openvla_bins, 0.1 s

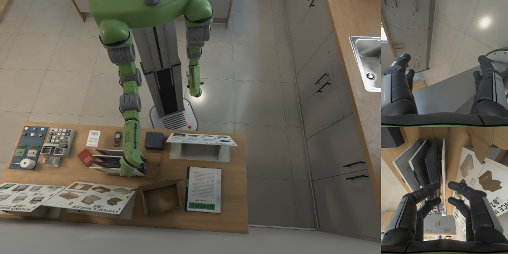R -356 229 1129, -36 30 88, -6 94 -35, 13, tips 18 -14 147, 18 15 146, -18 15 147, -18 -15 146. L 2 -406 1769, -15 -54 83, 17 81 56, 126, tips 19 74 147, 18 -74 146, -18 -74 147, -18 74 147. Base. Camera 2199, 0 -36 -93

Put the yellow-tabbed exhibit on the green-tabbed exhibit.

125 133 138 126 131 127 27 128 128 128 128 128 128 128 128 128 128 128 128 128 128 128 128 128 128 255 128 128 128 128 128 128 128 128 128 128 128 128 128 128 128
